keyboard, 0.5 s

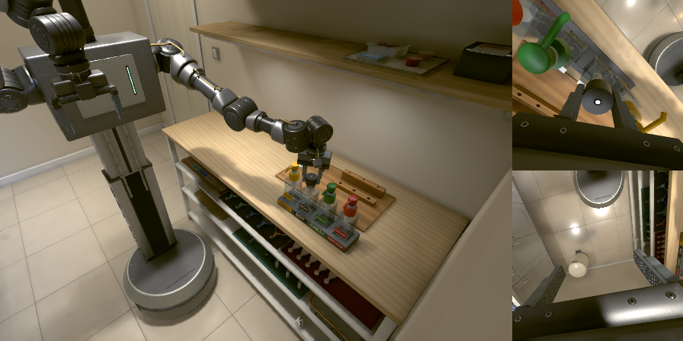R -419 309 613, 0 100 0, 75 0 66, 110. L 192 627 752, 0 100 0, -95 0 32, 42. Base. Camera 819, -1 61 79, 100 2 0

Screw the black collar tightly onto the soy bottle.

L> d1 f10 x10
